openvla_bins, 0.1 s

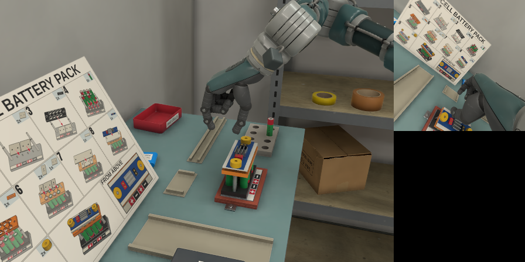R 53 -11 784, -3 89 46, -96 -15 24, 20, tips 15 22 124, 15 71 125, 6 44 74, -10 40 66, -21 39 60. Base. Camera 517, 0 -90 -44

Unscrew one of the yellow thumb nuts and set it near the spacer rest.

132 127 129 127 131 126 53 128 128 128 128 128 128 128 128 128 128 128 128 128 128 128 128 128 128
